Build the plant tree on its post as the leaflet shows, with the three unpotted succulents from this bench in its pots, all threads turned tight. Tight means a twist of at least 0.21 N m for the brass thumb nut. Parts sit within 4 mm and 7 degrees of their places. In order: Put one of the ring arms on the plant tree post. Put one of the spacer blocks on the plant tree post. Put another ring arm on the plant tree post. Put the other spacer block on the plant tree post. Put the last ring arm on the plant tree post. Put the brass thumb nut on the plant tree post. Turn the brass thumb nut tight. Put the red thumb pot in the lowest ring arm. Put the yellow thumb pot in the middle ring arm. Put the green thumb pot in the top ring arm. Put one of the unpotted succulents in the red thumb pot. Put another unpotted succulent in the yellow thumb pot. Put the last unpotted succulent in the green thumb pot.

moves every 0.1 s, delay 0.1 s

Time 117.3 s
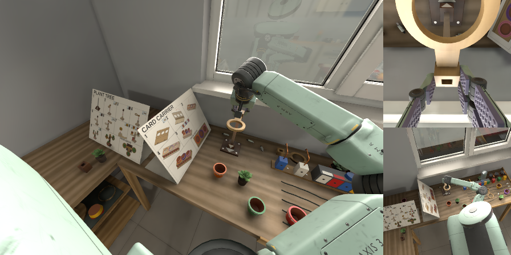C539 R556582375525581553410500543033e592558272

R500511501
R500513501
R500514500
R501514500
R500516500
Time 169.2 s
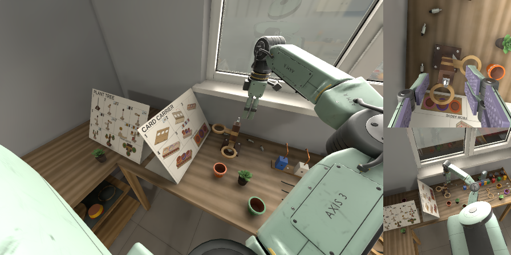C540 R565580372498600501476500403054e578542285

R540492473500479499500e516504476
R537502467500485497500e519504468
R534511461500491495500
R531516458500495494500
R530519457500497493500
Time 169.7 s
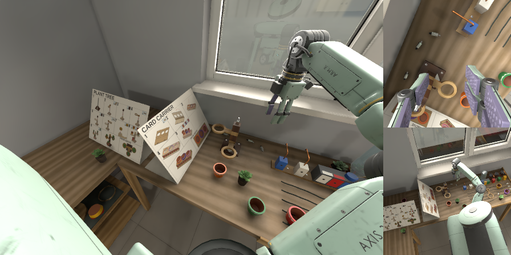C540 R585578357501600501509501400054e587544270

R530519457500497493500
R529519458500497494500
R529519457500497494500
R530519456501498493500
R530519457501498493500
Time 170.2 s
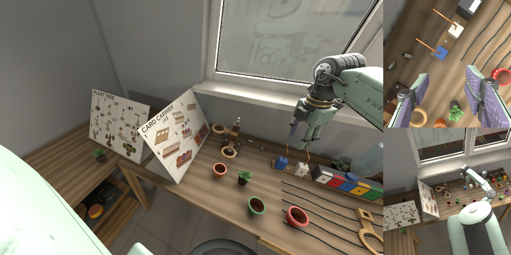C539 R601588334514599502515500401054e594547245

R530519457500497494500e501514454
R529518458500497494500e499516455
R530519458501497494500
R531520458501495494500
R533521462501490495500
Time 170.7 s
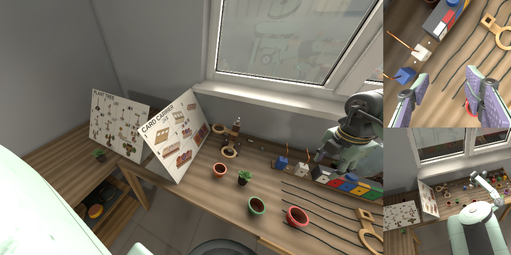C540 R618599311525597506520500402054e594554219

R535521467501484497500
R539523473500477499500
R541524479499471500500
R543526483499467501500
R543525484499465502500
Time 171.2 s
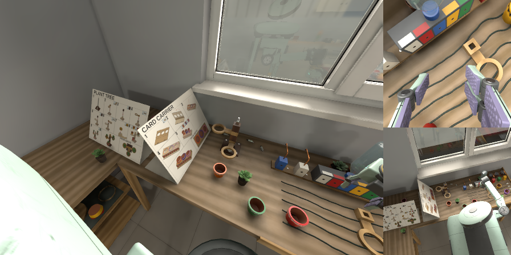C539 R638611295525595516553500415054e591567202

R538523486498468501500
R533520488498472500500
R524514492499480500500
R516509495499487500500
R506503498499494500500
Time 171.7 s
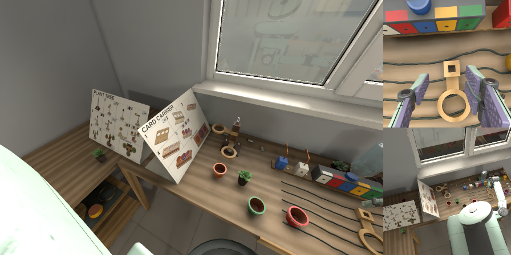C539 R657622288512596524588501453054e594578204

hold
R500500500
hold
R500501500
R500506501
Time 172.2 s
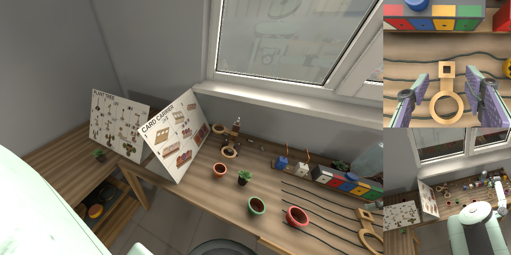C539 R658623287511597523591500458054e594578205

R501512503
R502521504
R502527505
R502527505500501499500
R501524504
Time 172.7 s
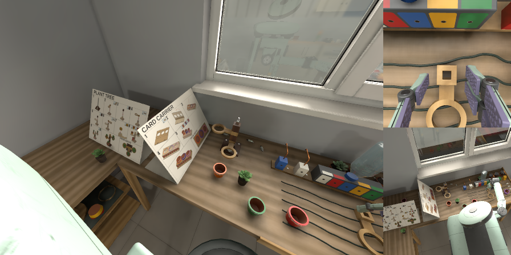C539 R659633289510597523591500458054e595582206

R501515502
R501509501
hold
hold
R500500500500500500470
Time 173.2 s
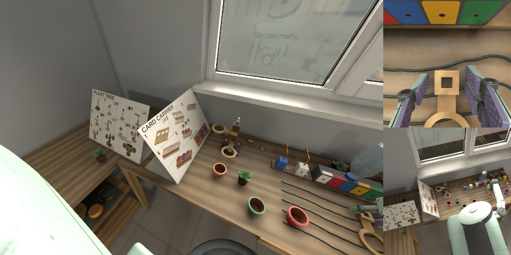C539 R660639290511597523590500457054e595586207

hold
hold
hold
hold
hold
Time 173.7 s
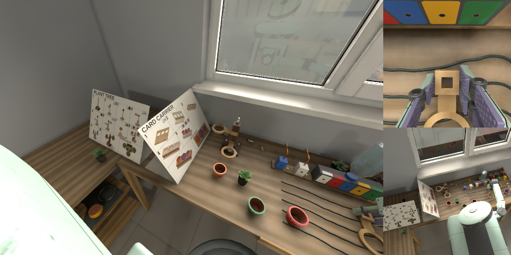C539 R660639290511597523590500457034e595586207

hold
hold
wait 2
R500496500
R499491500
R496485502501497500500
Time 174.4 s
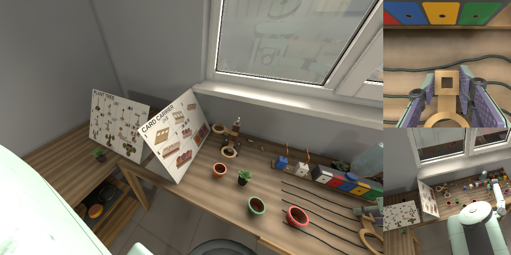C539 R660638290511597523590500457033e595586207

R490480504502494500500
R481475507504489499500
R472473510505484498500
R463473512506480499500
R458474515508477499500
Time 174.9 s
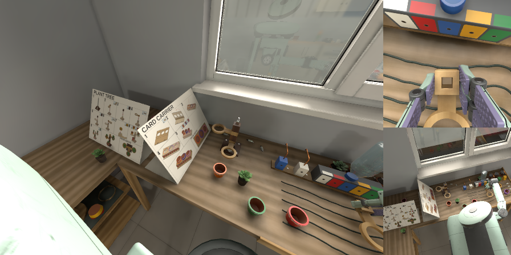C539 R650626294509595531597499475033e593582203

R456474517508476500500
R456474520507476501500
R458475524505479501500
R460476528504483501500
R463477531502487501500e509495519
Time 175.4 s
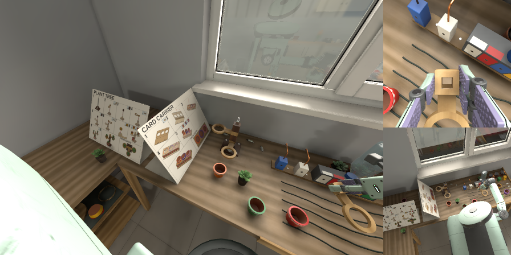C539 R627612304494590542599499515033e592583200

R465477534500489501500
R467477536500491501500
R466477536500491500500
R466478536500491500500
R467478535500491500500
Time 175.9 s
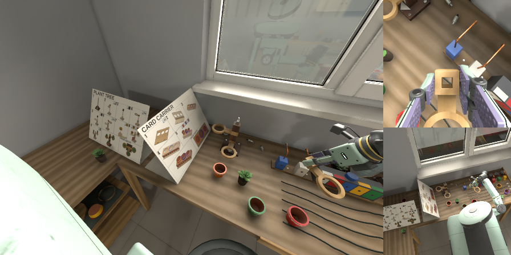C539 R608599322486590541594500534033e597576213

R467477536500491500500
R467477535500491500500
R467477535500491500500
R467477535500491500500
R466478536500491500500
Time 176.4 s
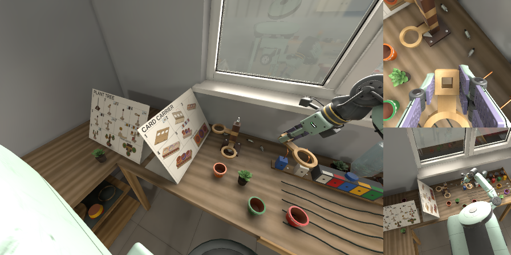C539 R590587341479591537587500549033e600567232

R466479536499491499500
R466482536499489499500
R466488536498486498500
R466497537497481496500
R467504536495477494500
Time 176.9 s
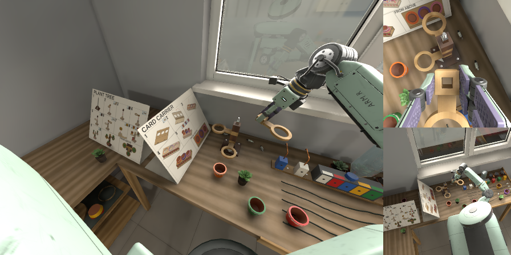C539 R572578360474592528574500567033e596558257

R469508533495477494500
R473509528496479494500
R481507520498484495500
R488504513499490496500
R495502505
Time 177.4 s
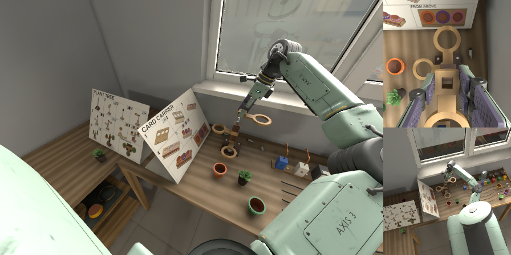C540 R558582374476596512545500589033e586556283

hold
R500500500500500500500
hold
R500501500
R500503500
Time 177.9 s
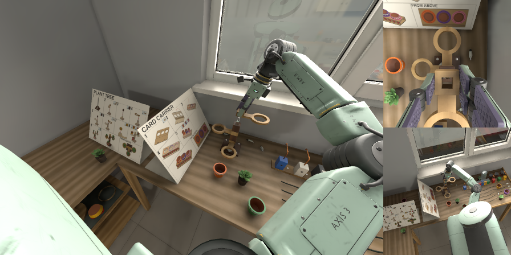C540 R557582375477597511543500590033e585555285

R500505501
R500508501500499500500
R500511501
R500513500
R500514500
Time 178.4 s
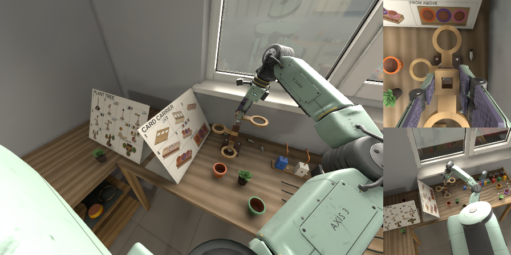C539 R557586376476597511542500591033e585557285

R500514500
R500513500
R500513499
R501512500
R500509500
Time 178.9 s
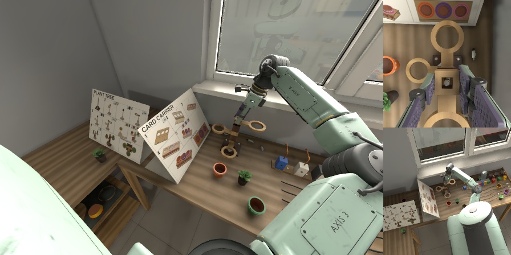C539 R557594375477597511542500591033e587561284

R500505500
hold
R500501500
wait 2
R500501500500500500517
hold
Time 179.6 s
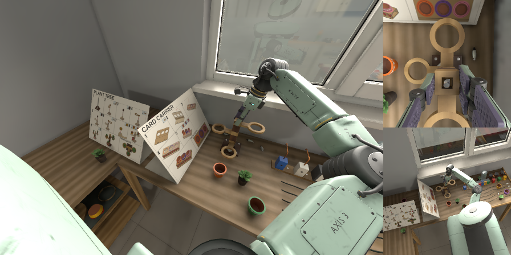C539 R557595375477597511542500591033e588562284

hold
hold
R500500500
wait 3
R500496500
R500491500
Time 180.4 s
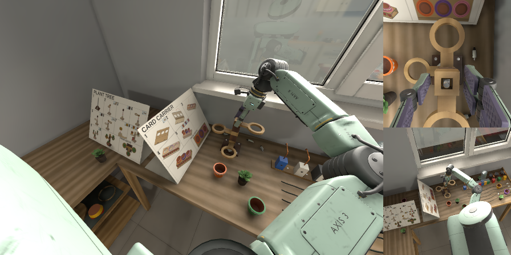C539 R557596375477597511542500591050e587562284

R500482501500501500500
R500475501500503499500
R501470502500508497500
R501467504499514494500
R502467506498521492500
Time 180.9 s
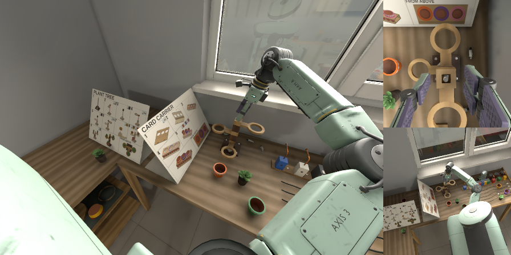C540 R557586376479597512547499588050e585556285

R502469507497525491500
R503473507497525491500
R502476506497522492500
R502483504497516494500
R501489503498510496500
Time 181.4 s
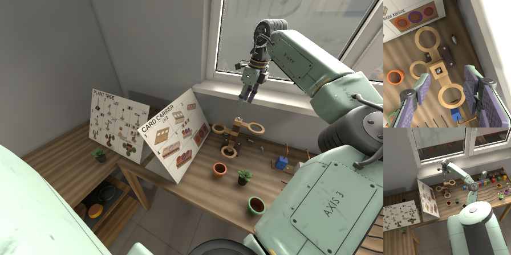C539 R558570379499599512578493562050e575541289

hold
R500499500500501499500
hold
hold
hold
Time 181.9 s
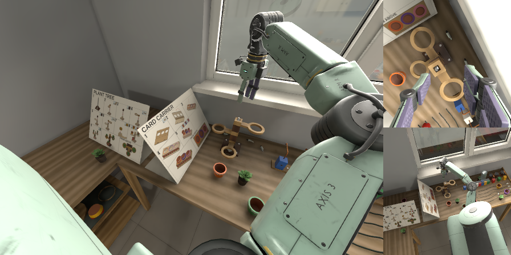C539 R558567380504599510583491555050e572539291

B500503508
B501509522
R498500501 B503515538
B504521551
B504524560
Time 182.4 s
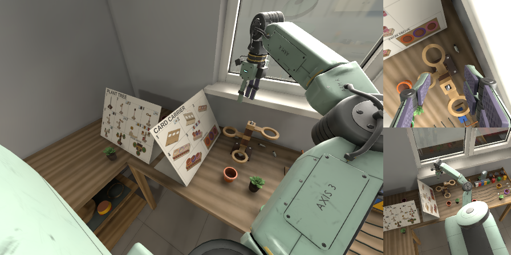C539 R558567380503599510583492555050e575539288

B504527566
B504528569
B504528567
B504524561
B504521552
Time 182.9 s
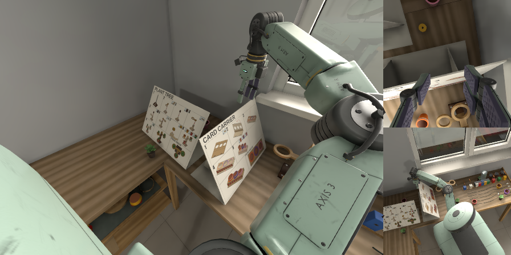C540 R558567380504599510583491555050e575539288

B503515539
B502510525
B501504511
hold
hold
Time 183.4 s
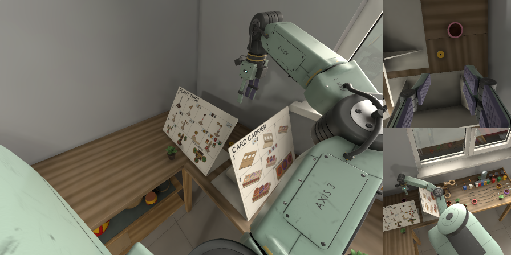C540 R558567380504599510583491555050e572539291

hold
hold
R500505500499502500500
R500511500498504501500
R498522501497508501500
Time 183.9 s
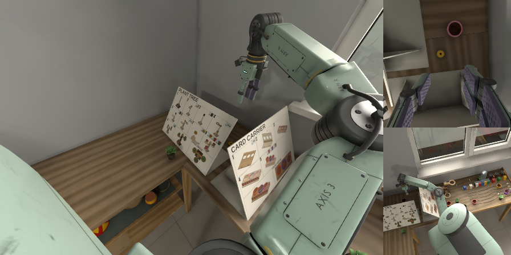C539 R559568380504600509584492553050e572539291

R497531501496512502500
R497538501496513502500
R498542501496512502500
R499545501497509502500
R499545501498506502500
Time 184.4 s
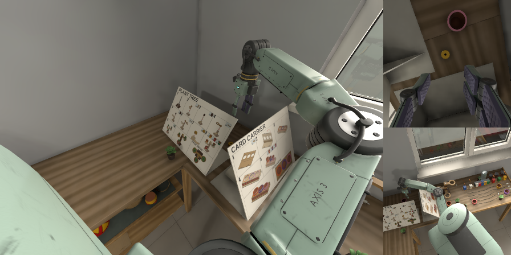C539 R557587380502600501593498535050e574546293

R500546500499504501500
R500546500
R500546500
R500545500
R500541500
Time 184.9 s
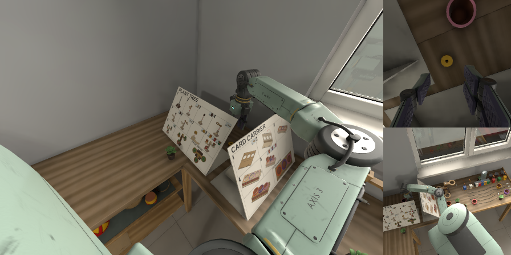C540 R557612381500600500595500531050e579557293

R500535499
R500524499
R500515500
R500507500
hold
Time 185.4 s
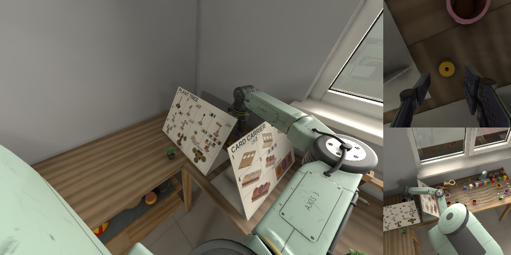C539 R557626380500600500595500531051e582564293

hold
hold
hold
R500500501
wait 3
Re498492500
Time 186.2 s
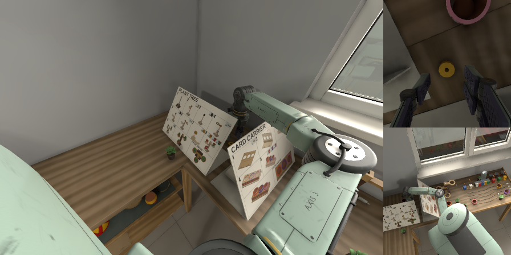C539 R557626381500600500595500531050e582564294

Re494478499
Re490469500
Re487466500
R501499500e485467501
Re483469502
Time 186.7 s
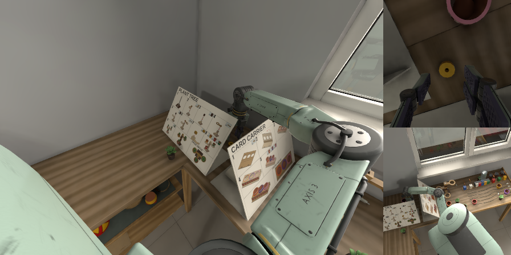C539 R557626381501600500595499531050e578553294

Re481471503
Re480473503
Re482478503
hold
hold
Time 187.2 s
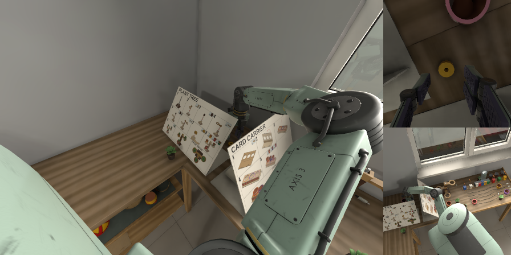C539 R557626381500600500595500531050e568539295

hold
R500505500500505500500e503505500
R500511499500510500500e507510500
R500519499500512500500e510515501
R501523499500512500500e511518502
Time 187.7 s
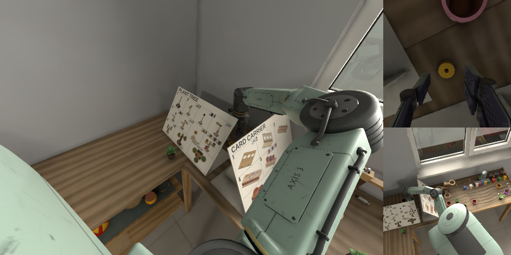C539 R557628380500600500597500524050e569540295

R501525499500508500500e512522502
R500520500e511521501
R499514500e508516500
R500507500e505509499
R500503499e503505499
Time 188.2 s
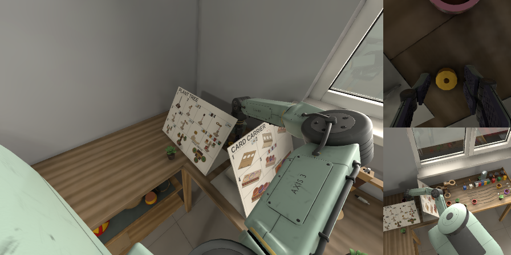C540 R557639380500600500599500513050e574550296

hold
R500500500
R501500500500500500470
hold
R500500500
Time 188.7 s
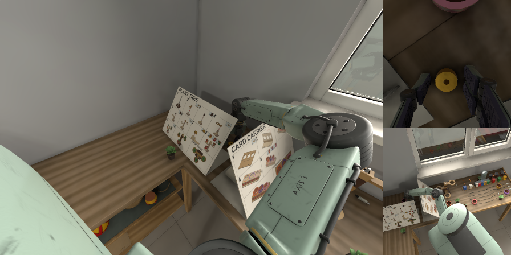C539 R557639380500600500599500513049e575551296

hold
hold
hold
hold
hold
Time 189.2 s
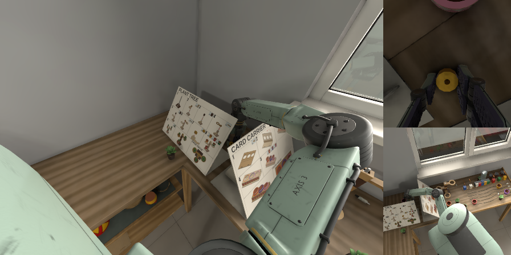C539 R557640380500600500599500513031e575551296

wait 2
R500496500
R500491500e503502498
R500481500e507505495
R500472500e508505493
R500460500e506501493
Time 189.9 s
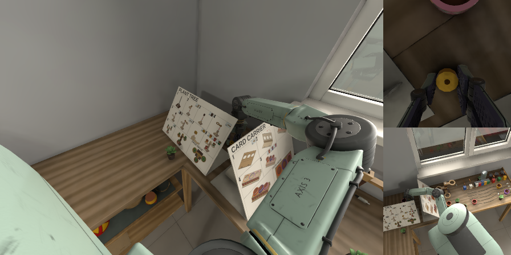C540 R557636380500600500599500513030e576552294

R499453500e503498495
R499447501500499500500e501497497
R500446500500497500500e497492500
R500447500500490499500e496494501
R500447500500483498500e494492503
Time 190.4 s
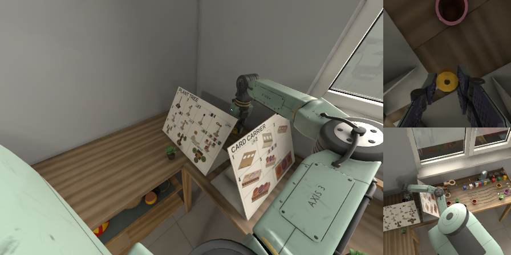C540 R557610380500600501599500515030e578551292

R500451500500475497500
R500452501501468497500
R499454501502465497500
R499454501503464497500
R499458500503466497500
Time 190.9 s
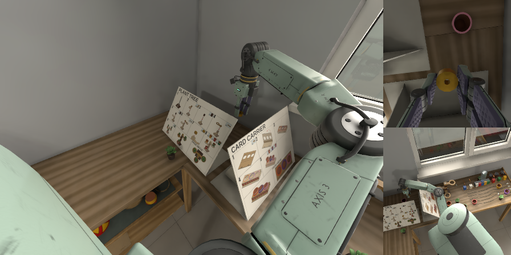C539 R557584380504600504581495558030e574544292

R500465500502471498500
R500474500502479499500
R500485500501488499500
R501493500500494499500
R500498501500498500500
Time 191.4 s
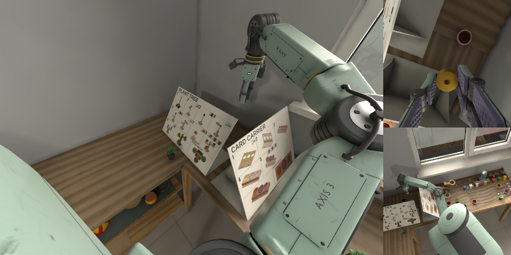C539 R557567380504599510546489588030e571539291

hold
R500500500
B500499499
B499497492
B497494480
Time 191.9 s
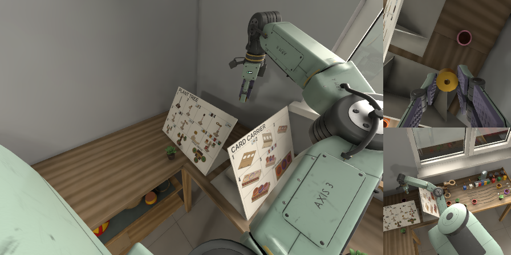C540 R557567380504599510545489589030e571539292

B494490466
B492485453
B491482442
B490480435
B488479430
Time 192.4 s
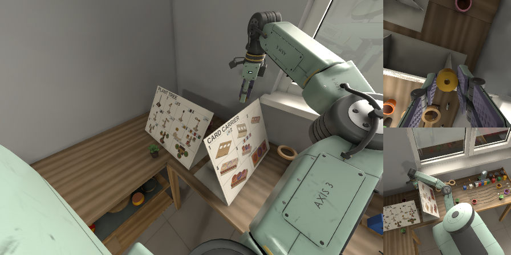C540 R557567380504599510545489589030e571539292

B487478428
B488478430
B490480435
B491482442
B492486453
